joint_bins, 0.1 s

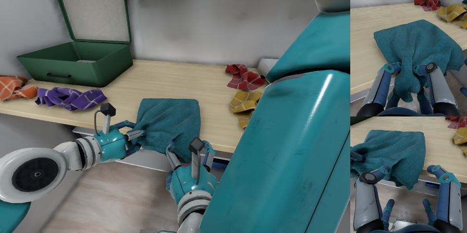R joints 78 -7 -129 105 -162 103 106, 320 -9 805, 86 9 -50, -28 -74 -61, 100, tips 0 -57 123, 56 0 123, 0 56 123, -57 0 123. L joints -20 2 -18 116 -157 39 -75, 385 130 811, 76 -44 -47, -6 -78 62, 8, tips 0 13 120, 12 0 121, 0 -9 124, -8 0 124. Torso joints 492. Base. Head 5 42. Camera 159 7 1093, 74 7 -67, 9 -100 0

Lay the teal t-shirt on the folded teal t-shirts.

127 128 128 127 127 128 127 202 128 128 128 128 128 128 128 128 128 128 128 128 128 128 128 128 128 128 128 0 128 128 128 128 128 128 128 128 128 128 128 128 128 128 128 128 128 128
